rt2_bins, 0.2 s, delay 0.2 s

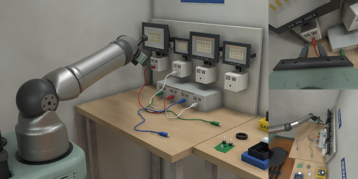R 797 430 159, 77 17 -61, -3 -95 -31, 34. Base. Camera -291 -888 573, 57 76 -30, 79 -61 -4

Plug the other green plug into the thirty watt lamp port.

0 116 103 125 124 131 102 176 128 128 128
